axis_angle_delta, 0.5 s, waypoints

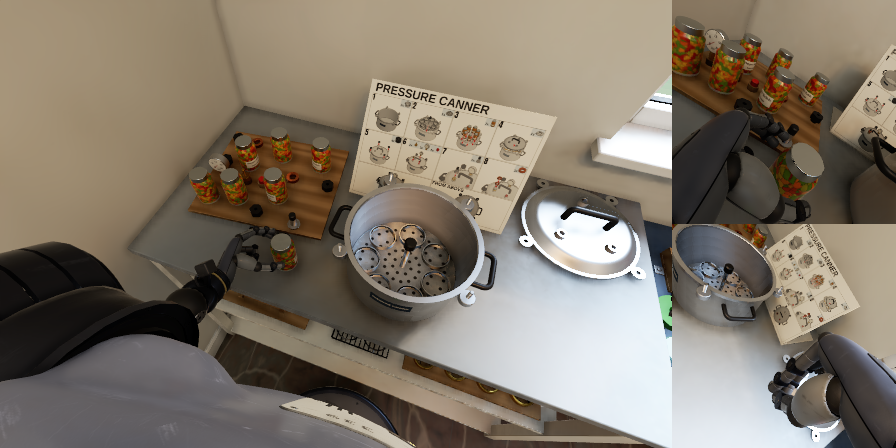R 449 -351 284, -1 1 -100, 64 76 0, 0, tips 14 41 123, 23 49 125, 6 50 125, -10 42 60, -21 40 54. L 375 309 79, 65 -63 -43, -69 -72 1, 72, tips 15 -3 124, 24 -90 126, 6 -90 125, -10 -41 65, -22 -39 59. Base. Head 25 57. Camera 113 29 724, 50 23 -84, 43 -90 0

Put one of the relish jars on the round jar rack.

right position: 0.1 0.1 0.0; gripper: 0.0; thumb: 0.1 0.2 -0.1; index: -0.1 -0.2 0.0; middle: 0.0 -0.2 -0.1; ring: 0.0 0.0 0.0; little: 0.0 0.0 0.0
left position: -0.1 0.1 3.6; rotation: 0.63 0.42 -0.65 33.6; gripper: 7.2; thumb: 0.0 0.0 0.0; index: 0.0 0.0 0.0; middle: 0.1 0.0 0.0; ring: 0.0 0.1 0.1; little: 0.0 0.0 0.0
